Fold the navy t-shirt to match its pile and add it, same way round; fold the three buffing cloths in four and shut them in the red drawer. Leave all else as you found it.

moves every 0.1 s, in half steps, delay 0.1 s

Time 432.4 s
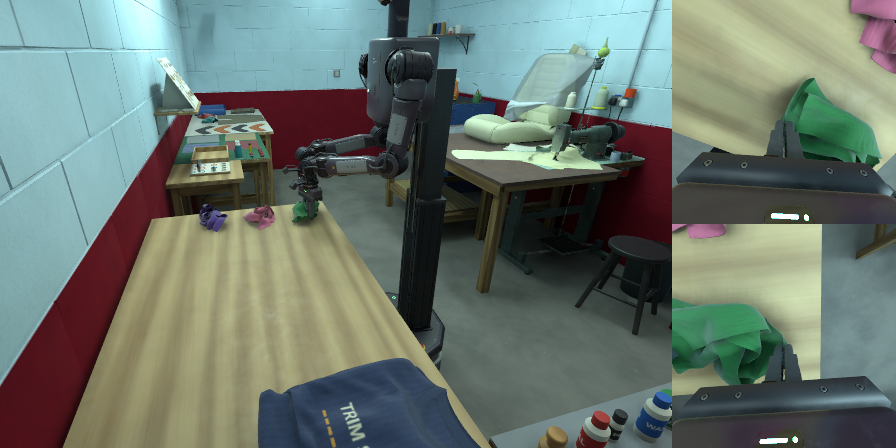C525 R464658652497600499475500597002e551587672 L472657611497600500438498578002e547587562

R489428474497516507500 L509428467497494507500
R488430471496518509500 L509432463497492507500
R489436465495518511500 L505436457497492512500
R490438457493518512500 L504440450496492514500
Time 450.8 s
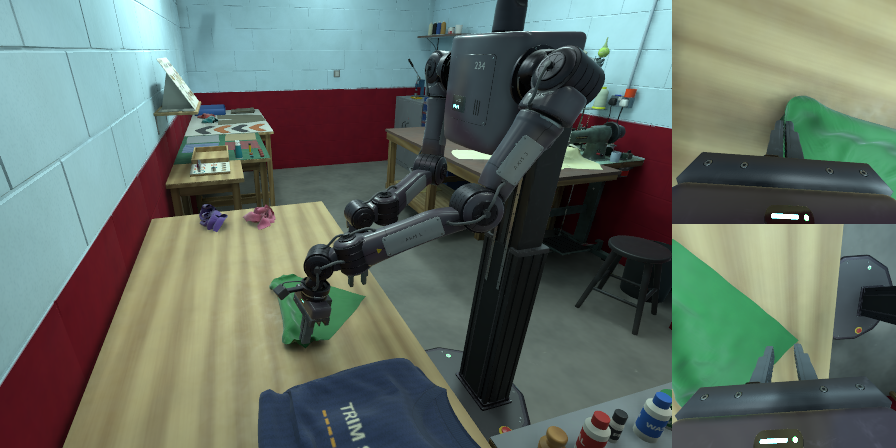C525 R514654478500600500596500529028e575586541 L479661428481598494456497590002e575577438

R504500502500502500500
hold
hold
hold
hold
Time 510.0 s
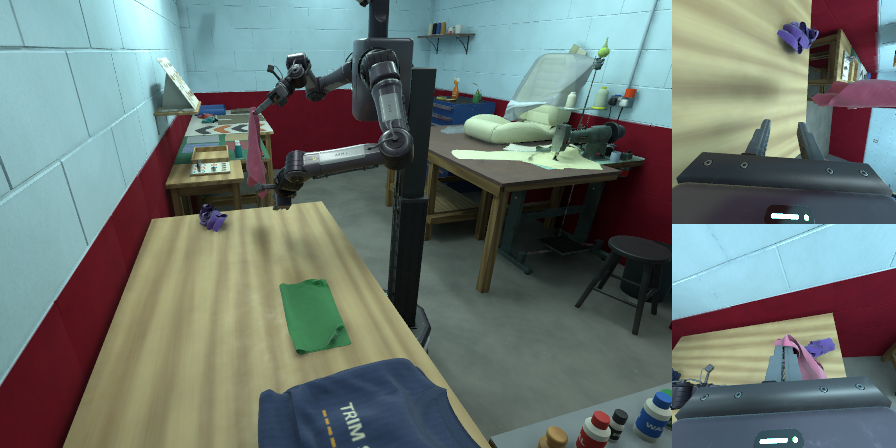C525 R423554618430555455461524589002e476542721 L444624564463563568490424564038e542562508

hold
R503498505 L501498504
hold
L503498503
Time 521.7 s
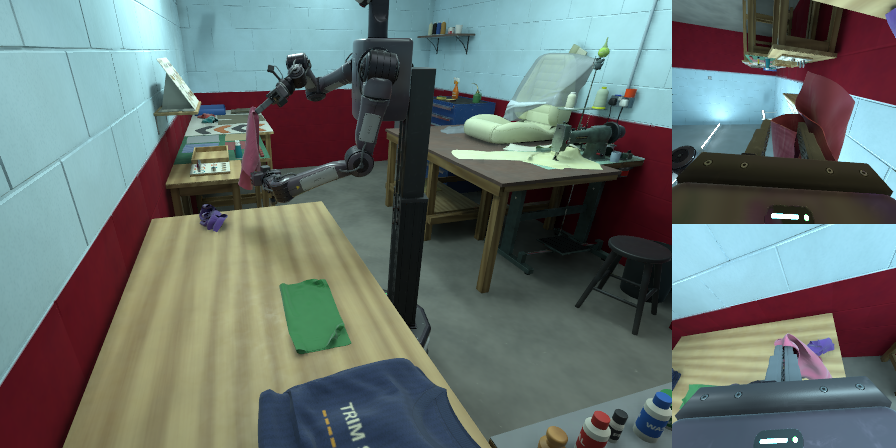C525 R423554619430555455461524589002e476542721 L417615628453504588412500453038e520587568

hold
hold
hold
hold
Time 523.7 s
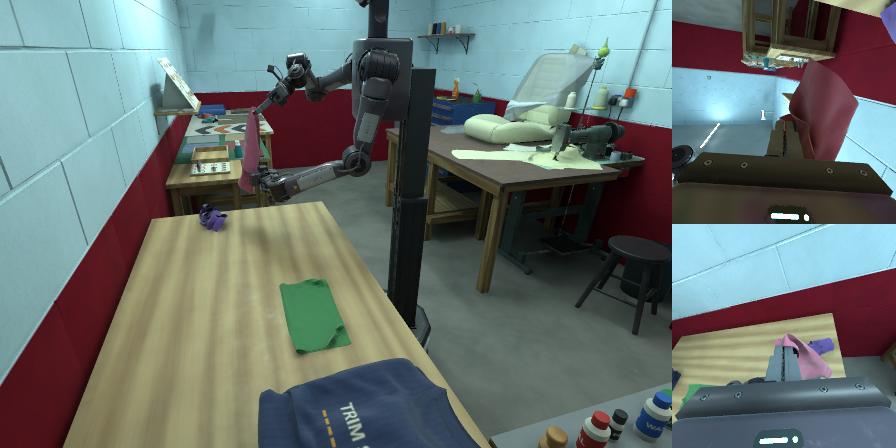C525 R423554619430555455461524589002e476542721 L415614627453504588412500453002e518587567

hold
hold
hold
hold
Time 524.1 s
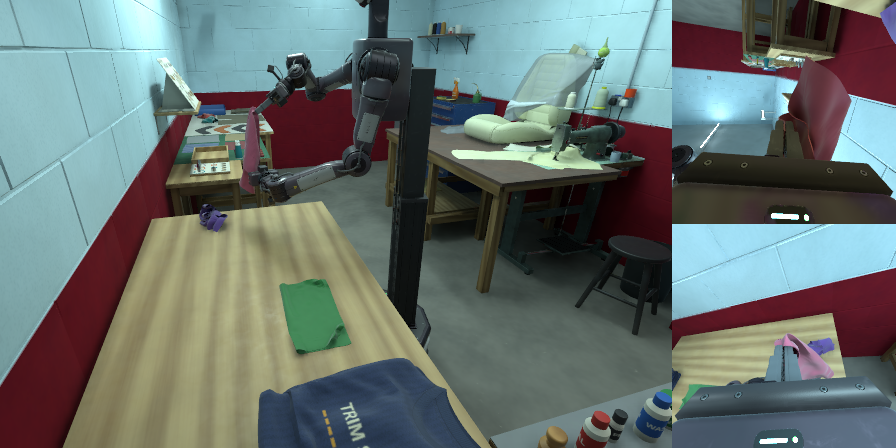C525 R423554619430555455461524589002e476542721 L415614627453504588412500453002e518587567

hold
hold
R504498501500502500500 L503496495498502501500
R503498505 L503496490493502502500
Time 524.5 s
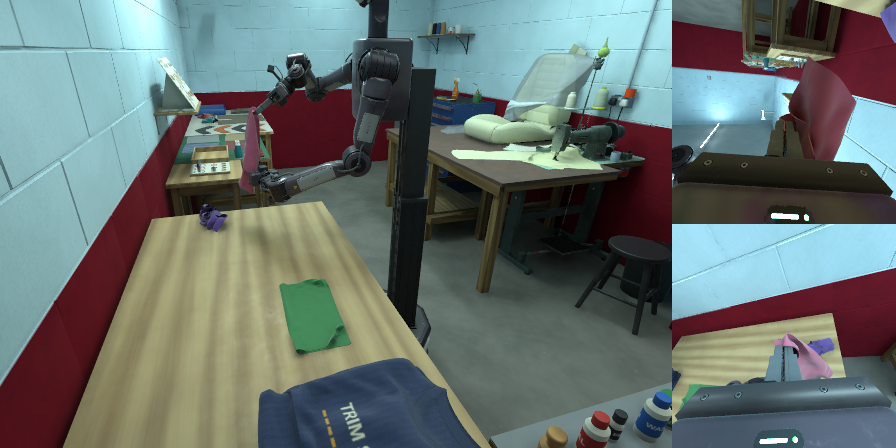C525 R423554619430555455461524589002e476542721 L415614627453504588412500453002e518587567

R502498509499504498500 L502494484488502505500
R502500515499506496500 L503492480481502507500
R501502521499508496500 L505486472475504510500
R500502523499510496500 L505484466470504513500
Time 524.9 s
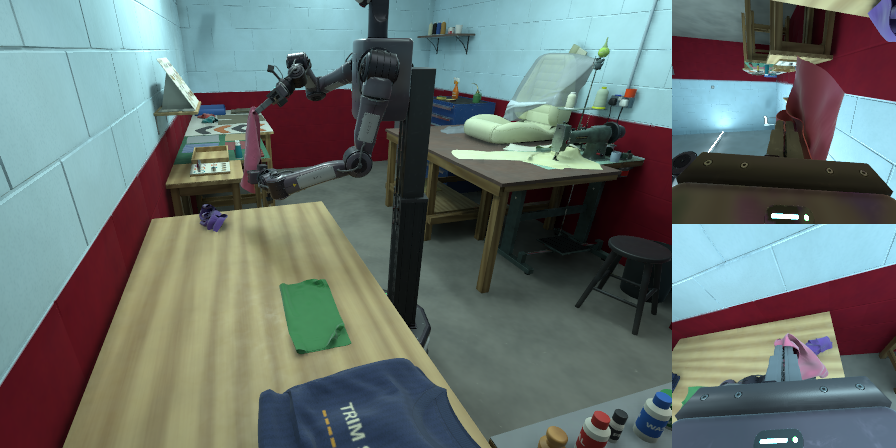C525 R423554621429556457465525590002e476541721 L415613624454510588411493455002e519587565

R501504525499510496500 L504484464467506514500
R500504525499510496500 L504486464465506513500
R500506525499510496500 L506484464465506513500
R500506525499510496500 L505486466467506514500
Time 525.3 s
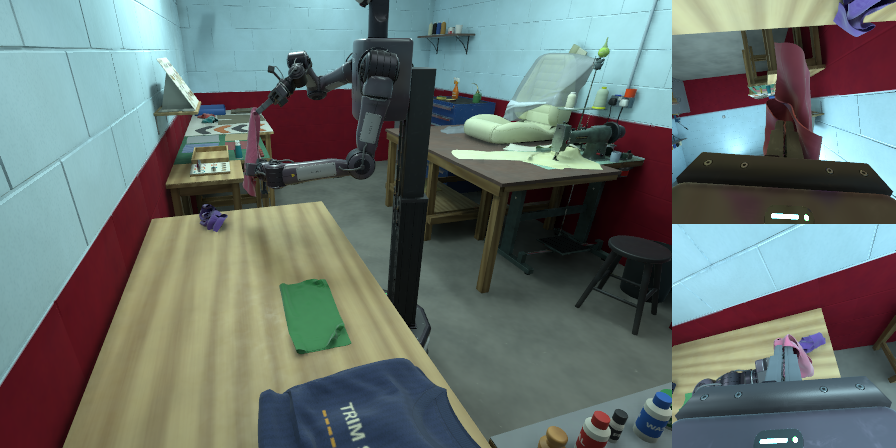C525 R422555627428558461472527592002e478541723 L416610616456528585411474462002e520587558

R500508525499510496500e507488512 L505484466467506514500
R500510523499510496500e505482514 L505484466465504513500
R500510523499510496500e505484514 L505484466465504513500
R502514523499510496500e507490512 L504484468465506513500
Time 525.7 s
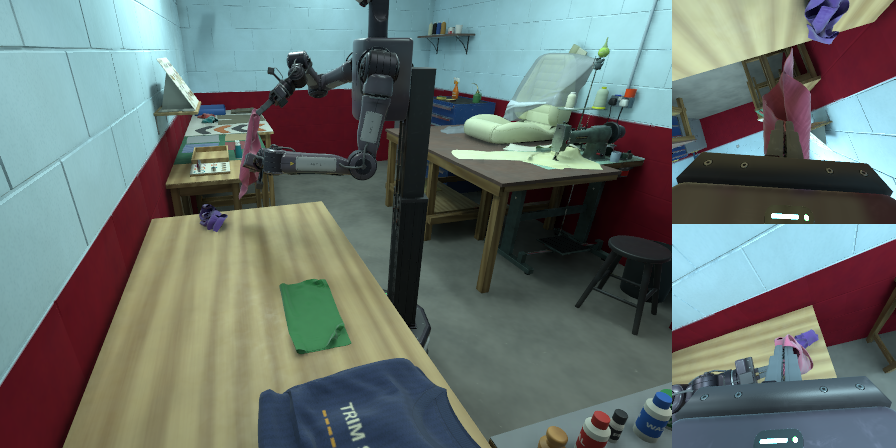C525 R421557632427560466480528594002e479538726 L416607609455544578413457475002e521586552

R501514521499512496500e504494509 L504482470465506513500
R499516518499510496500e505500505 L506482471465506513500
R497516518499510496500 L506482471467506514500
R497518518497510495500 L507480473467506514500
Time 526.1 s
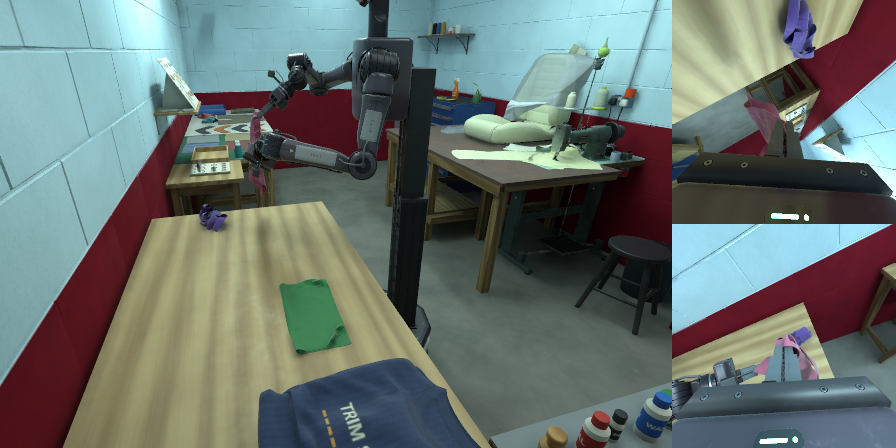C525 R421561637427562471488530595002e480537728 L417603602453559566418444492002e520584545

R498522516497510495500 L507476475465504513500
R500526515499510496500 L504476476465504513500
R500526515499510496500 L504476478465506513500
R499526512499510496500 L506478477465506513500
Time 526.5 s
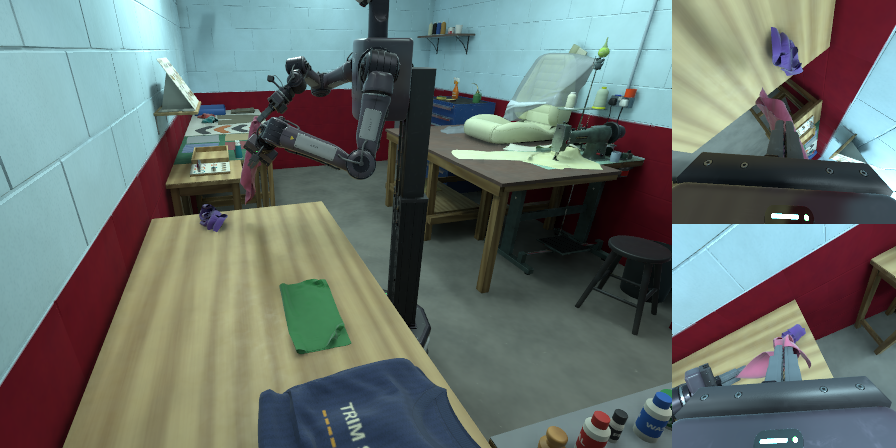C525 R420566641428565476497531595002e482538729 L418599596448569551424436510002e519582540

R500530508499512496500 L506476479465506513500
R500530506499512496500 L505476481465504513500
R499530504499510496500 L504476485465504513500
R498532506499510496500 L506476485468506512500
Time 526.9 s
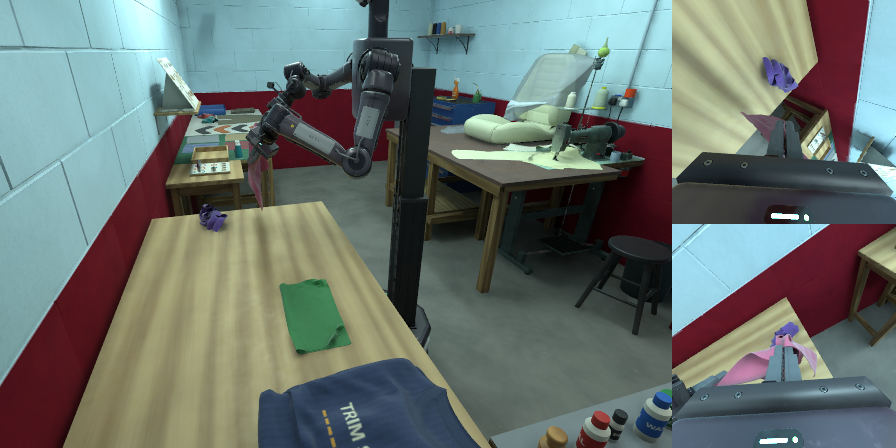C525 R419573643428567482506532595002e482541728 L418594592443575533432434531002e516580536

R498532506499510496500e503522495 L506476487468506512500
R499532504499508496500 L505476489468504512500
R499528502499508496500 L505478491472504511500
R500522500499508498500 L506482493477504508500e489502510
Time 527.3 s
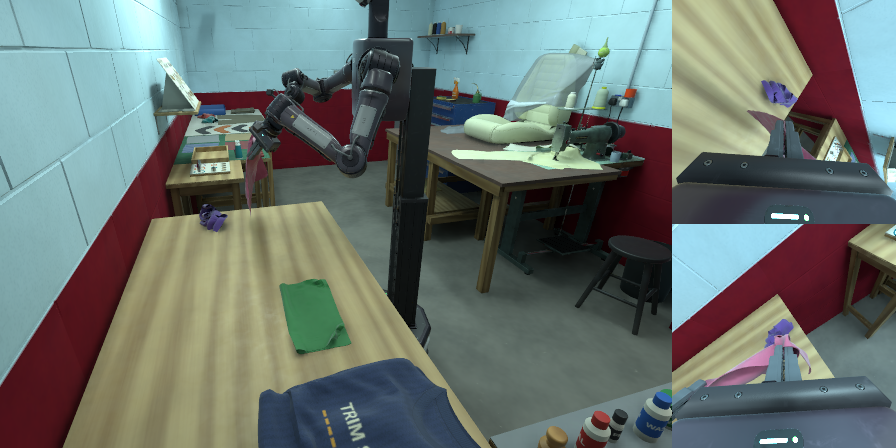C525 R418580644429570486513532594002e483545727 L419589589436575517439438549002e511578534

R502514499 L505488495484502506500e497508518
R502508501500502500500 L505492497491502504500e502508517
hold
hold
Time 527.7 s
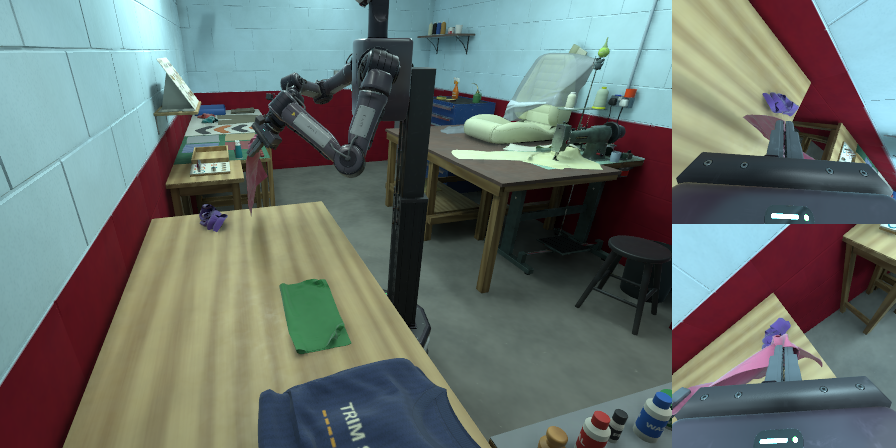C525 R418584644430570488517533593002e484546726 L420586588433574509443442558002e511579537

hold
R502498499
hold
R503498497
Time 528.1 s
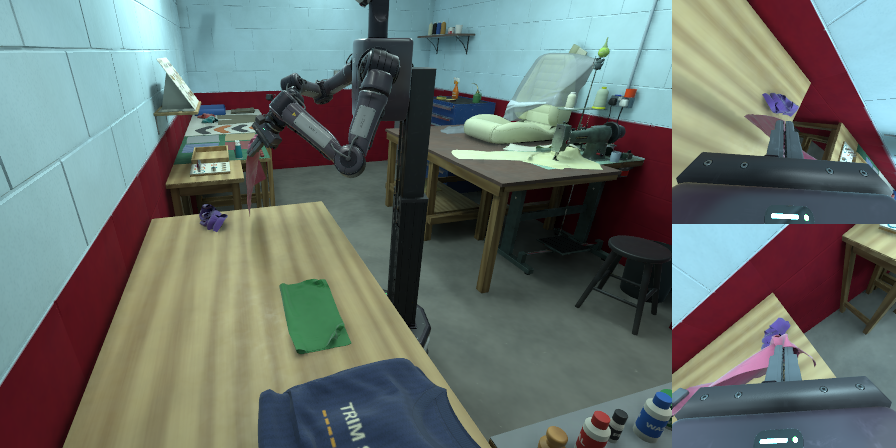C525 R418584644430570488517533593002e484546726 L420586588433574509444442559002e511579537

hold
hold
hold
hold
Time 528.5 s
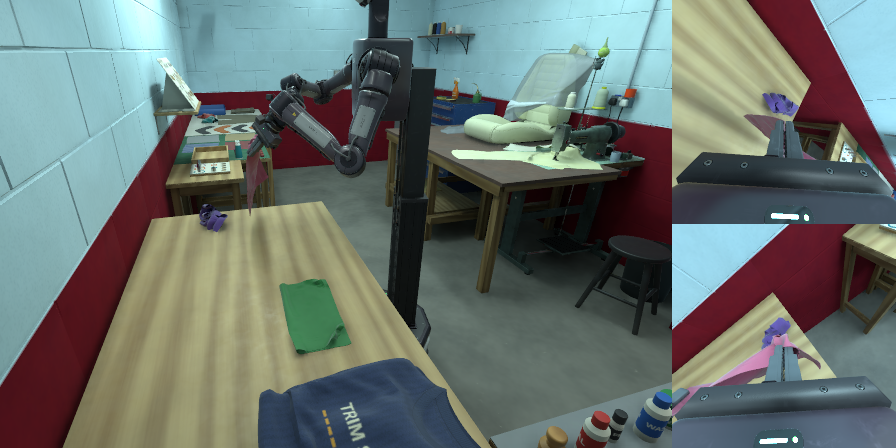C525 R418584644430570488517533593002e483546726 L420586588433574509444442558002e511579537

hold
hold
hold
hold
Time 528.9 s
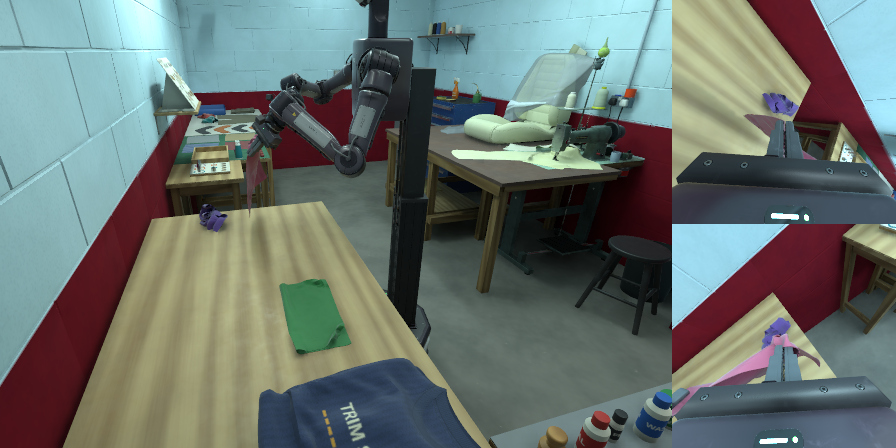C525 R418584644430570488517533593002e483546726 L420586588433574509444442558002e511579537

hold
hold
hold
hold
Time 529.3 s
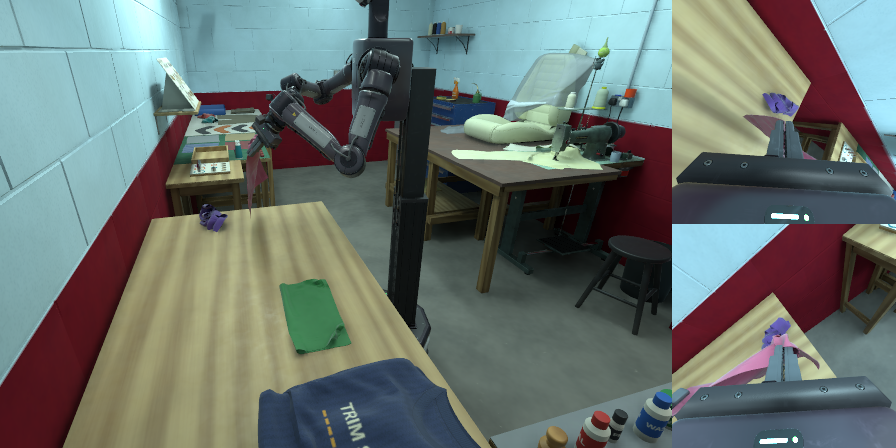C525 R418584644430570488517533593002e483546726 L420586588433574509444442558002e511579537

hold
hold
hold
hold
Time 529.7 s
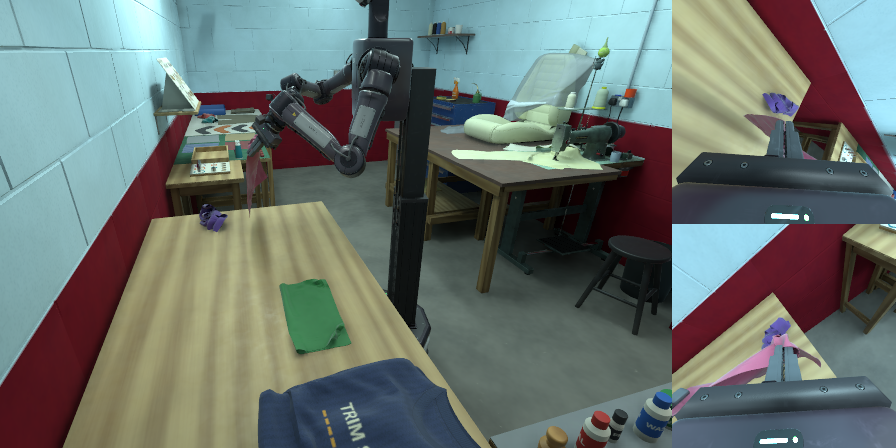C525 R418584644430570488517533593002e483546726 L420586588433574509444442558002e511579537

B499501501
B493506505
B484514511
R508494494 B475523517
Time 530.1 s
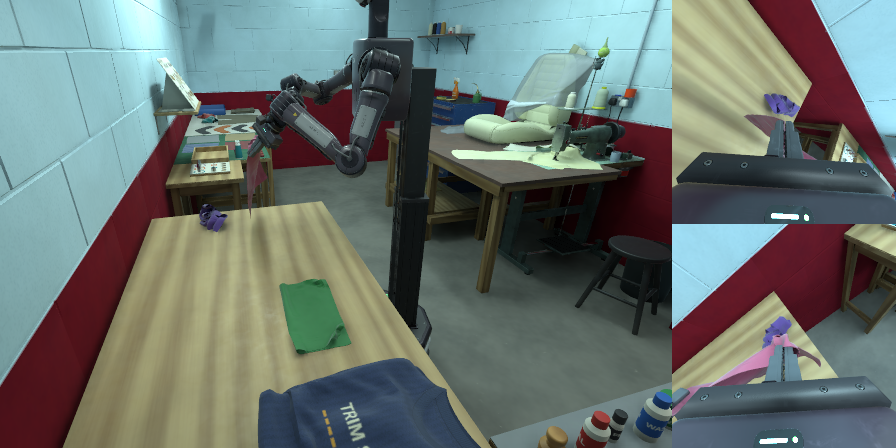C525 R418585642430571487516533593002e484546725 L421587586433574508443442558002e513579536

B467530523
B460536528
B455539531
B453541532
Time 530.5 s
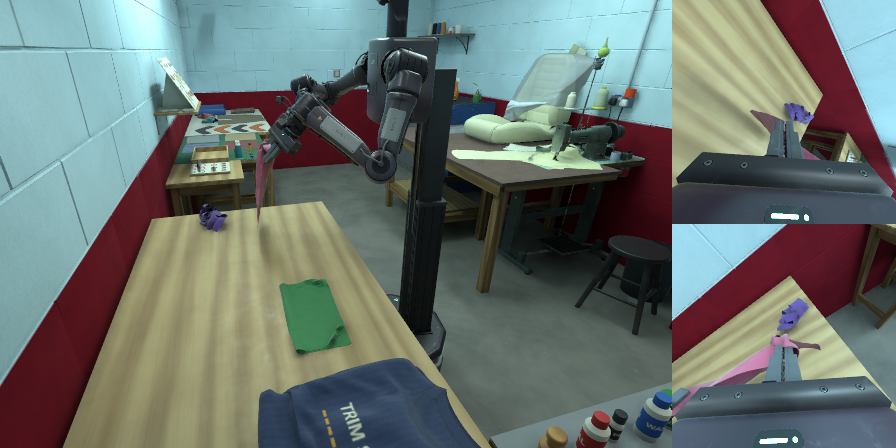C525 R435584618431570482509533594002e491547708 L442586562432574503439442553002e534579522

B453541532
B454540531
B457537530
B463533526
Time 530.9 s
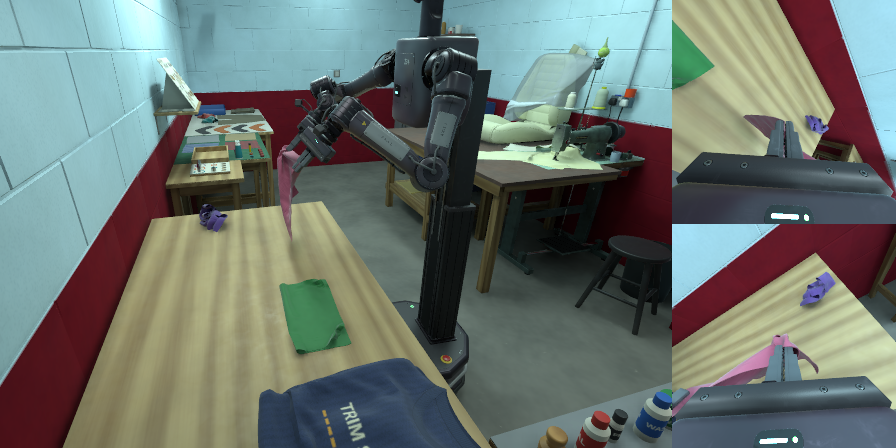C525 R457584590433570476500532595002e505546685 L470586535432574496434442547002e565579504

B470527521
B478519515
B487511509
hold
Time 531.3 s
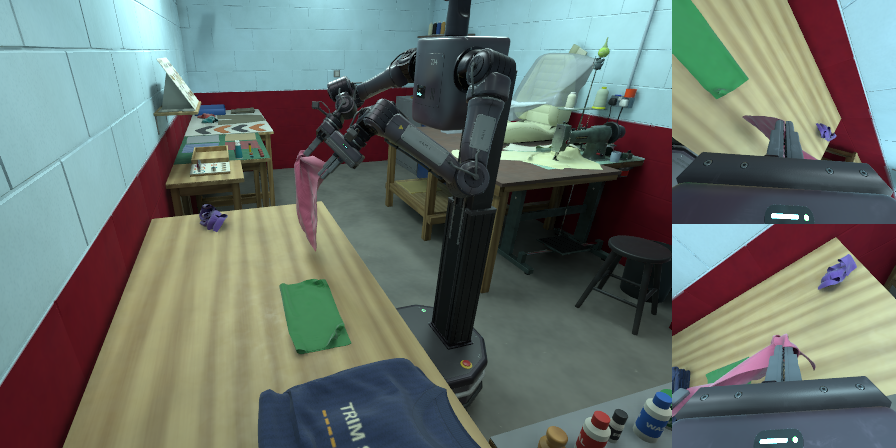C525 R473584573434570472495532595002e515546670 L488586519432573493432441543002e587579493

R496502507498500499500
hold
hold
hold
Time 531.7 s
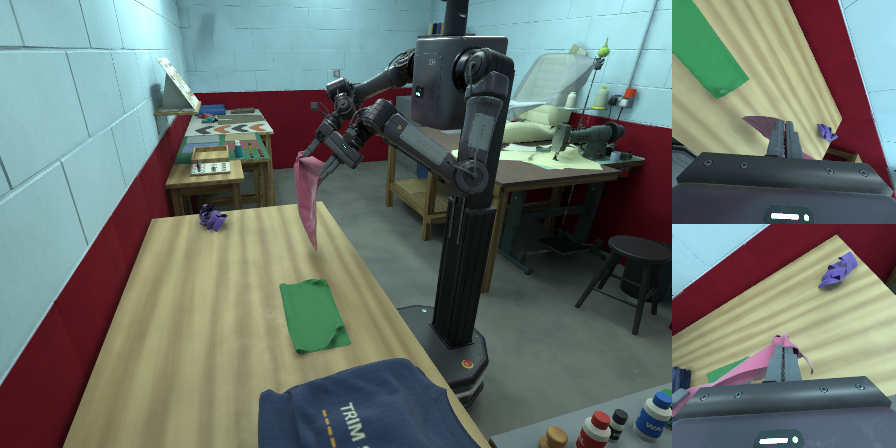C525 R471585575435571472495533594002e516546670 L487586521433574492431442543002e588579493

hold
hold
L500498500
R497500501
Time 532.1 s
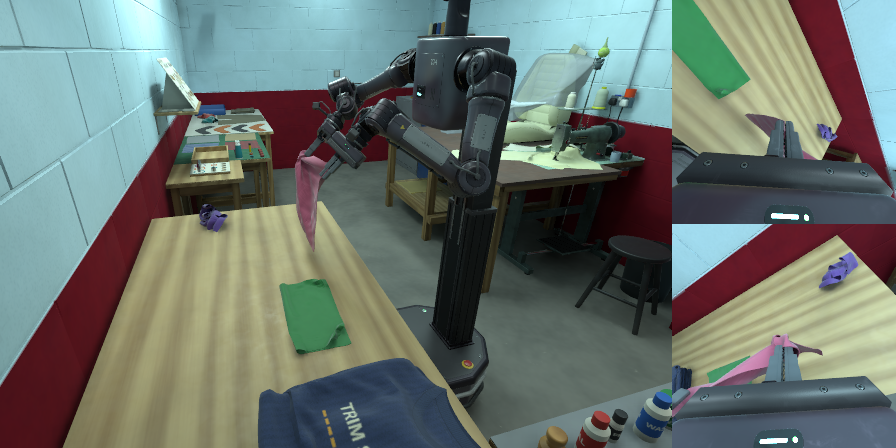C525 R473584574435570472495533594002e516546669 L488586520433573492431442543002e589579493

hold
hold
hold
hold
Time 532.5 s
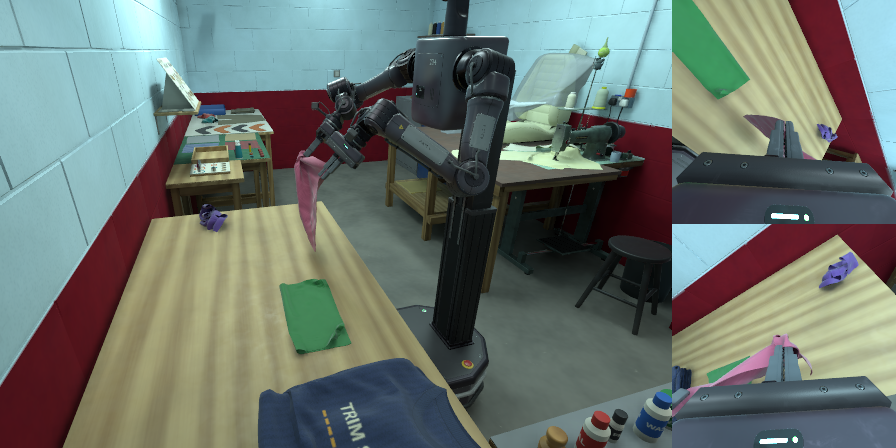C525 R472584574435570472495533594002e516546669 L488586520433574492431442543002e589579493

hold
hold
hold
hold
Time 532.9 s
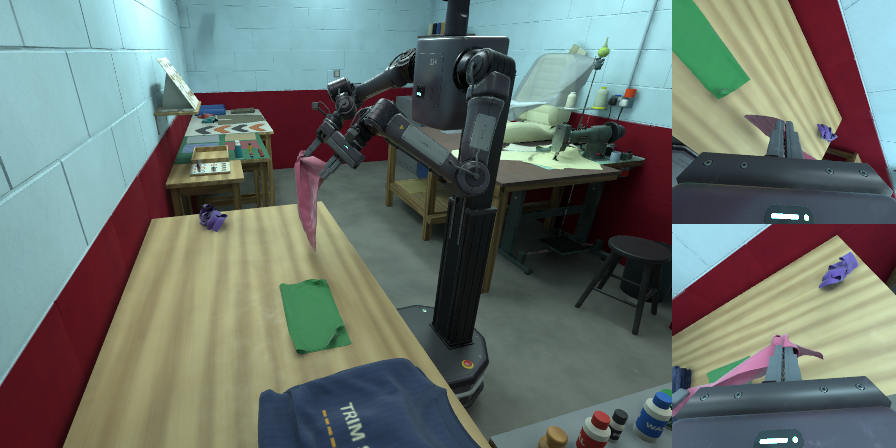C525 R472584574435570472495533594002e516546669 L488586520433574492431442543002e589579493

hold
hold
hold
hold
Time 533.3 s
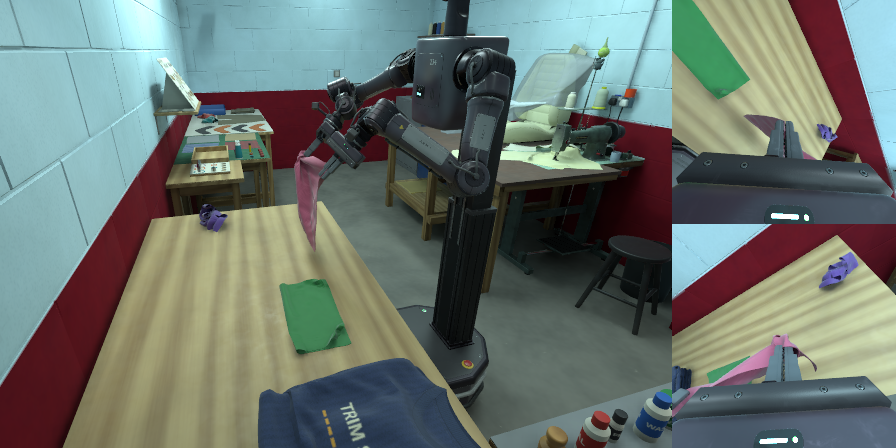C525 R472584574435570472495533594002e516546669 L488586520433574492431442543002e589579493

hold
hold
hold
hold
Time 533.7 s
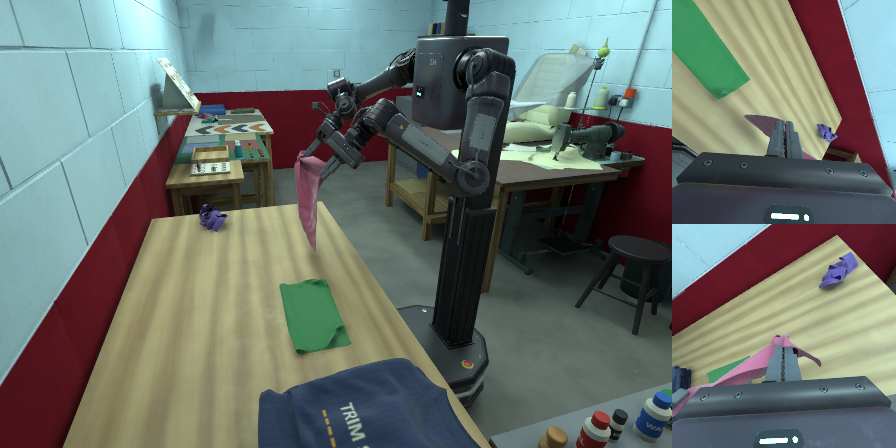C525 R472584574435570472495533594002e516546669 L488586520433574492431442543002e589579493

hold
hold
hold
hold
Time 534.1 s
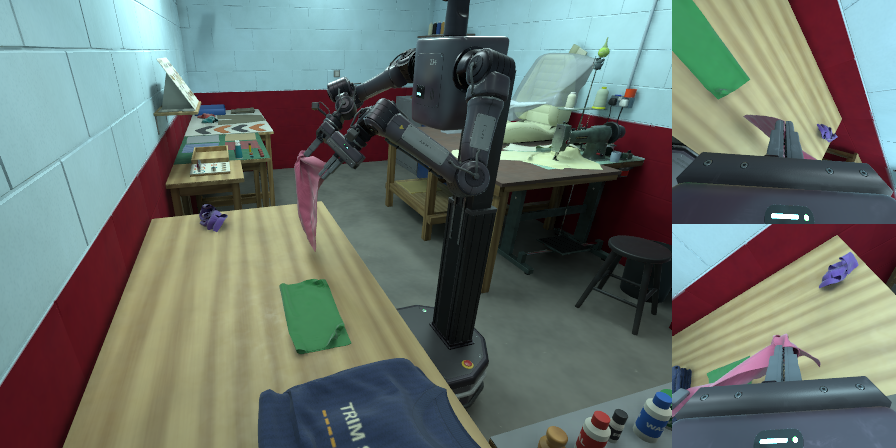C525 R472584574435570472495533594002e516546669 L488586520433574492431442543002e589579493

hold
hold
hold
hold
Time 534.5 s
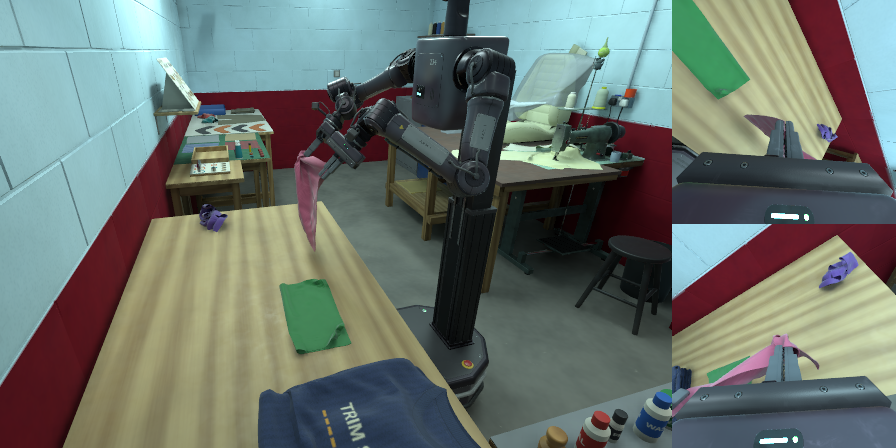C525 R472584574435570472495533594002e516546669 L488586520433574492431442543002e589579493

hold
hold
hold
hold
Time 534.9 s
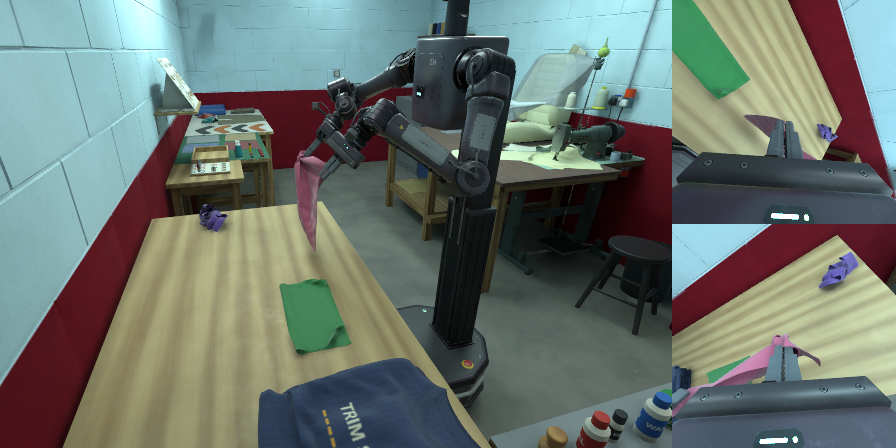C525 R472584574435570472495533594002e516546669 L488586520433574492431442543002e589579493

hold
hold
Re504508497
Re515530494
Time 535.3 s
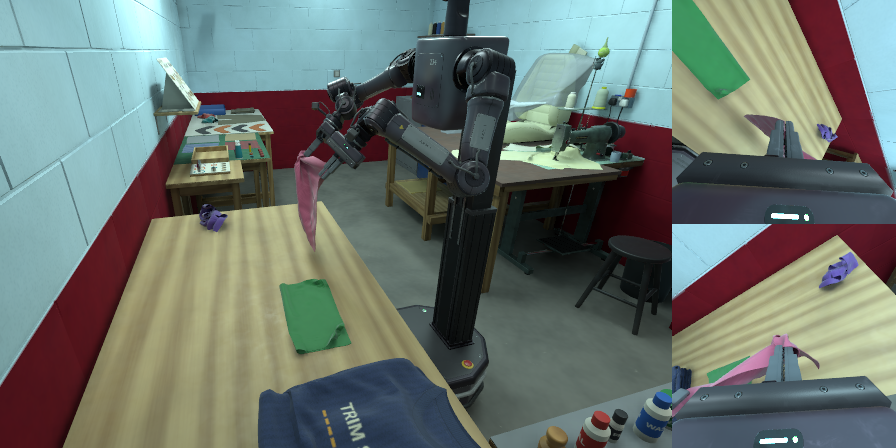C525 R472584574435570472495533594002e516546669 L488586520433574492431442543002e589579493

R504498500e526550490
Re532558483
Re536558481
Re539556478
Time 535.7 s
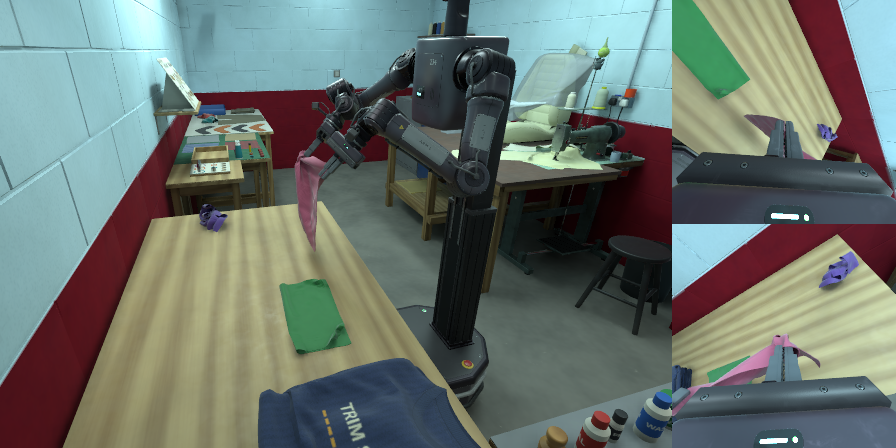C525 R472584574435571472495533594002e521556667 L488586520433574492431442543002e589579493

Re540554477
Re544552474
Re545550472
Re544544474
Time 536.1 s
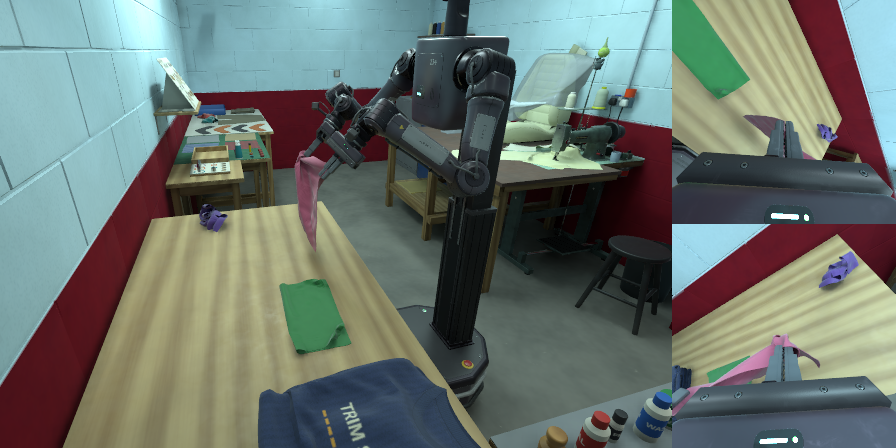C525 R472585574435571472495533594002e531568662 L488586520433574492431442543002e589579493

Re543538476
Re541530479
Re538524485
Re535520490
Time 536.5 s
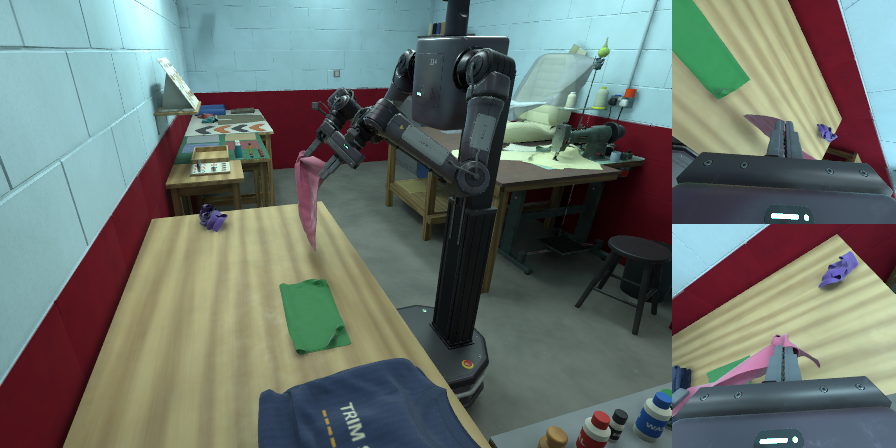C525 R472585574435571472495533594002e541577656 L488586520433574492431442543002e589579493

Re532516492
Re527512497
Re523508499
Re522508498
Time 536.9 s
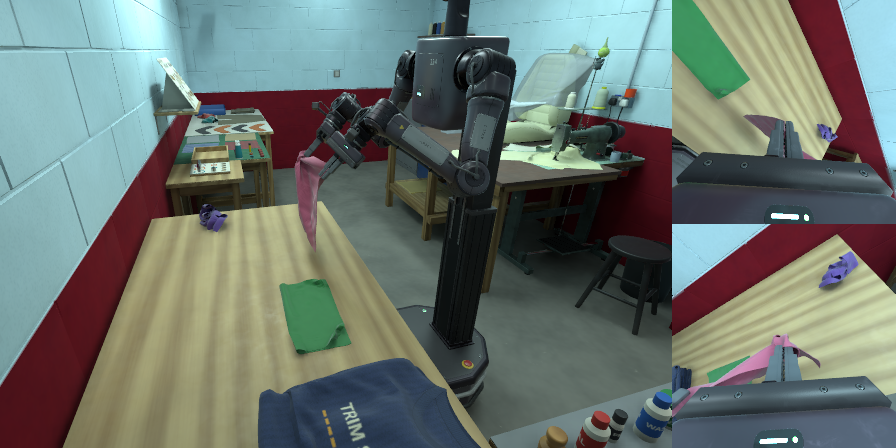C525 R472584574435571472495533594002e550582654 L488586520433574492431442543002e589579493

R503498502 L503498502
R508498502500500500500e512504500 L508498502e500506512
R513500505 L514500503e510512528
R521504507502500497500 L523502504499500497500e511522550
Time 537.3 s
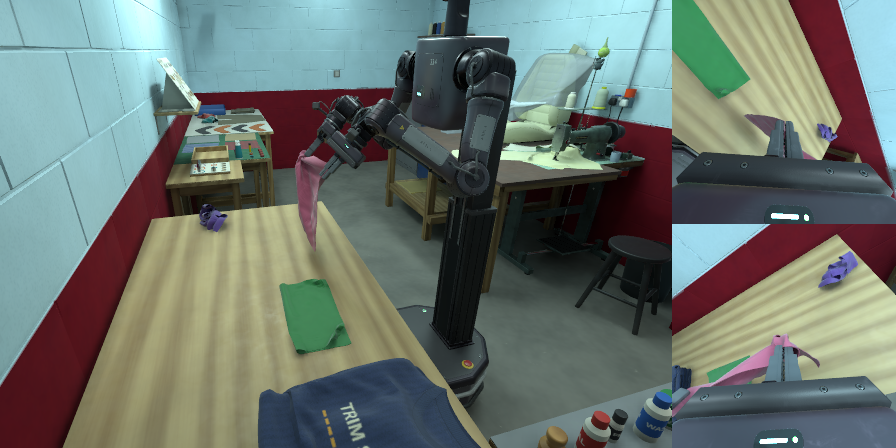C525 R473585574435571472495533594002e554583653 L489586520433574492431442543002e589580494

R529506509503502495500 L533502507e516530575
R538510510503502495500 L539506508499498497500e526530592
R543514513503502495500 L544510508498498495500e536524588
R545516514502502492500 L545512509498498495500e540512559
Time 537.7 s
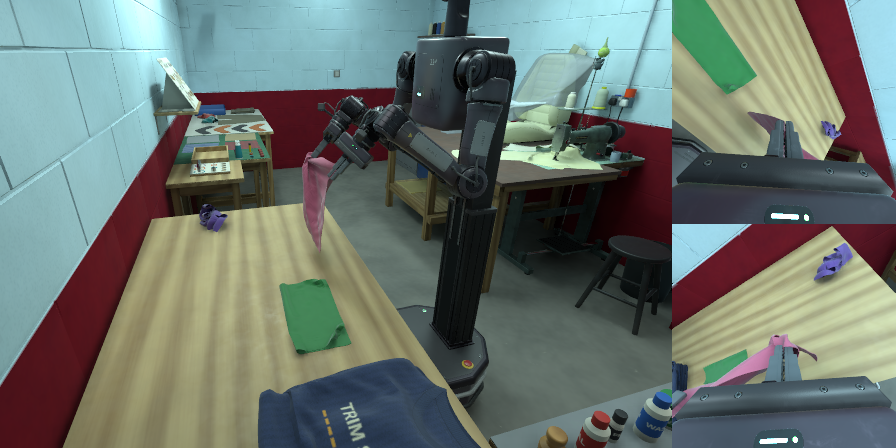C525 R480586576438574474497531595002e559585653 L496588521435575492430443543002e594586509

R543520513503502490500 L545514509498498495500e544506529
R542522512505502491500 L543518505498498495500e544504511
R540522511502504492500 L542520507501500494500e546500500
R542524512500506491500 L543524510502500492500e547498501
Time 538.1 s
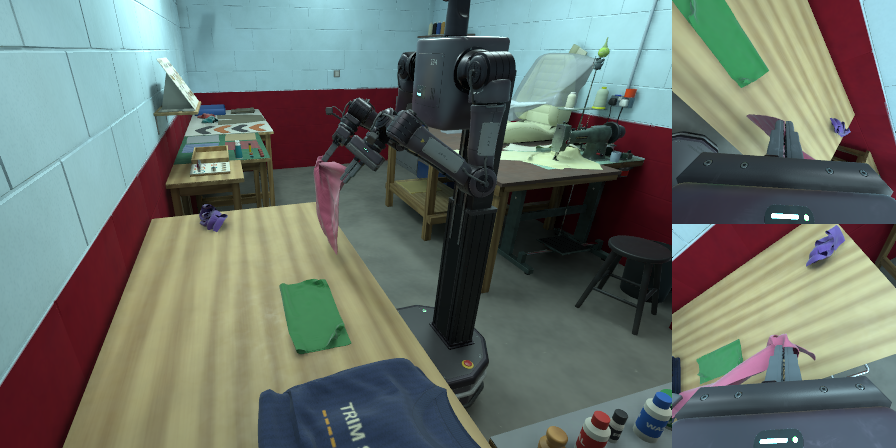C525 R489591579442578477501529596002e567585654 L505591523438578491427447543002e604588518

R545528514500506488500 L543528513503500490500e550496496
R542534514498506487500 L543532513503500490500e548494483
R537534511497508489500 L538534510502500492500e541492472
R526532507499508490500 L527534506502500492500e528492474
